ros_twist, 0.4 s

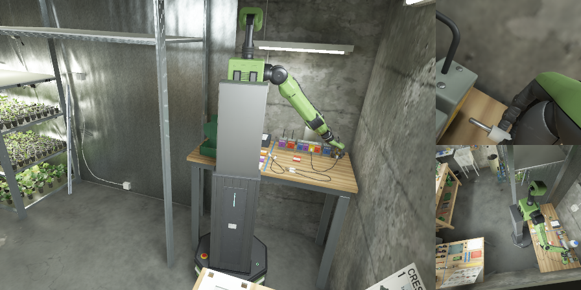R 312 -654 927, 2 -14 -99, -22 -97 13, 8, tips 13 33 124, 22 57 125, 4 55 125, -10 42 56. Base. Camera -1409 -65 1688, 91 13 -40, 15 -99 4

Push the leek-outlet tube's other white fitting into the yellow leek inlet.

twist: {linear: {x: 0.021, y: -0.006, z: 0.001}, angular: {x: 0.01, y: 0.00, z: 0.00}}
gripper: {position: 0.000}
thumb: {thumb_x: 0.000, thumb_y: 0.000, thumb_z: 0.000}
index: {index_x: 0.000, index_y: 0.000, index_z: 0.000}
middle: {middle_x: 0.000, middle_y: 0.000, middle_z: 0.000}
ring: {ring_x: 0.000, ring_y: 0.000, ring_z: 0.000}
cmd_vel: {linear: {x: 0.000, y: 0.000}, angular: {z: 0.000}}
